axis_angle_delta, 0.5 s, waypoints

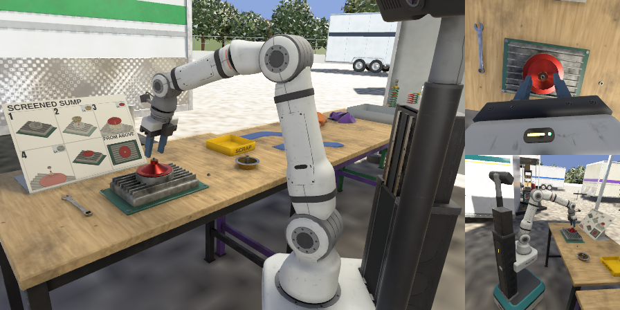R 529 -262 138, 26 -16 -95, -49 -87 1, 44. Base. Camera 213 685 461, 7 -94 -32, -100 -8 3

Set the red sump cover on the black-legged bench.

position: 0.1 0.0 -2.7; rotation: 0.56 -0.24 0.79 0.1
